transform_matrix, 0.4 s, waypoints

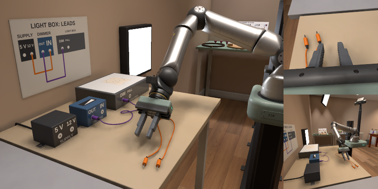R 494 -368 858, 81 1 -59, 1 -100 0, 28. Base. Camera 1092 -58 1220, -83 -44 -33, -47 88 0
matrix: 0.590 0.010 0.807 0.494 0.007 -1.000 0.008 -0.368 0.807 0.001 -0.590 0.858; gripper: 0.028
base: 0.000 0.000 0.000

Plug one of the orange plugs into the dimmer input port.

matrix: 0.564 0.246 0.788 0.500 0.144 -0.969 0.199 -0.346 0.813 0.001 -0.582 0.854
